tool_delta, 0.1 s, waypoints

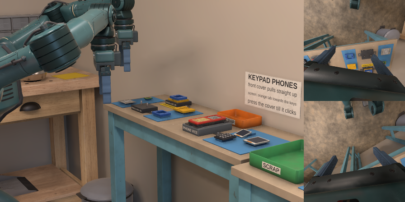R -130 279 1320, 0 100 0, -17 0 99, 110. L -95 255 1672, 0 100 0, -17 0 99, 110. Base. Camera 440, 0 22 98, 100 2 0

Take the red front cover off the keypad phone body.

R498500501500500500500 L498500501500500500500 B513499507
